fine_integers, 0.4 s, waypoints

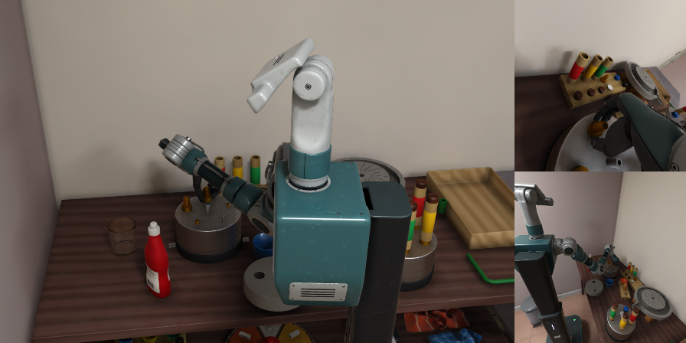R 304 -643 952, 1 -1 -100, -74 -67 0, 25, tips 11 24 124, 24 64 125, 6 62 124, -10 43 56, -22 42 51. Base. Camera 127 1001 2010, 1 -86 -51, -100 -2 1
30373,-64285,95155,28703,-12655,132,2459,1119,2358,12430,2386,6430,12517,595,6206,12437,-1013,4340,5559,-2185,4195,5055,0,0,0

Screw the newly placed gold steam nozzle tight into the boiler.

30478,-64440,95112,30696,-6761,98,3762,1421,1766,12434,2450,7275,12519,596,7170,12482,-1013,4240,5709,-2185,4095,5155,1,-12,1
